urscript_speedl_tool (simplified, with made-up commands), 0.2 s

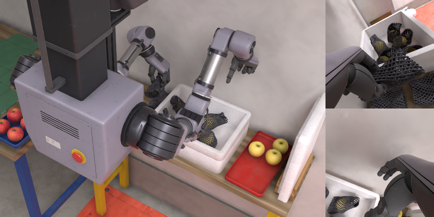R 302 1052 1305, -19 98 0, 61 12 78, 81, tips 15 -1 124, 25 94 126, 5 95 125, -11 40 66, -27 38 60. L 21 1232 1443, -4 99 -13, -94 0 34, 4, tips 15 -37 123, 21 -56 125, 5 -55 125, -12 -41 59, -27 -39 53. Base. Camera 1376, 2 69 73, 100 -3 0

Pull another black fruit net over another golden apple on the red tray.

right: speedl(in_tool([0.000, 0.000, 0.000, 0.00, 0.00, 0.00]), a=5)
right: rq_move(39)
right: set_thumb([0.000, 0.000, 0.000])
right: set_index([0.000, 0.000, 0.000])
right: set_middle([0.000, 0.000, 0.000])
right: set_ring([0.000, 0.000, 0.000])
right: set_little([0.000, 0.000, 0.000])
left: speedl(in_tool([0.073, -0.211, -0.056, 0.04, 0.42, -0.47]), a=5)
left: rq_move(243)
left: set_thumb([0.000, 0.000, 0.000])
left: set_index([0.000, -0.009, 0.001])
left: set_middle([0.000, 0.000, 0.000])
left: set_ring([0.000, 0.002, 0.009])
left: set_little([0.000, 0.005, 0.006])
set_base([0.000, 0.000, 0.00])
